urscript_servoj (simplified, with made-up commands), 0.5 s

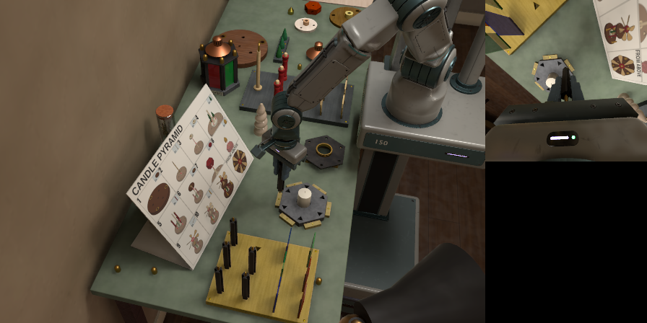R joints 21 35 -34 123 37 32 -51, 337 -313 150, 0 0 -100, -51 -86 0, 16. Torso joints 610. Base. Camera 1154 -212 1145, -63 -16 -76, -24 97 0
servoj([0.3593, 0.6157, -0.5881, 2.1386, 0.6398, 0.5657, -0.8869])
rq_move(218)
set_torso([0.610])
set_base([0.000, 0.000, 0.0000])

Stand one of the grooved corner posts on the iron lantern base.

servoj([0.4463, 0.5053, -0.4781, 2.4295, 0.7287, 0.3395, -1.0403])
rq_move(255)
set_base([0.000, 0.000, 0.0001])
